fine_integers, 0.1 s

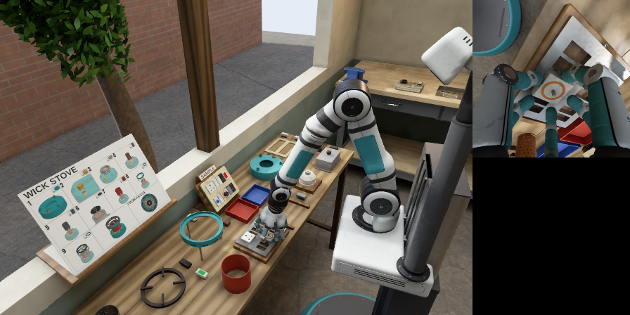R 427 40 58, 17 -4 -99, 85 -50 16, 50, tips 0 -33 146, 35 -12 147, 19 26 145, -19 27 146, -33 -11 146. Base. Camera 134 960 1056, 35 -76 -54, -92 -39 -5
42745,4013,5794,26195,15000,1897,4956,0,-3328,14562,3524,-1152,14652,1911,2579,14527,-1946,2661,14614,-3250,-1056,14607,0,0,0

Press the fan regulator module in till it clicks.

42746,4016,5795,26194,14999,1893,5691,0,-3666,14612,3642,-1204,14582,2157,2924,14577,-2211,2981,14614,-3561,-1125,14597,-1,-4,1
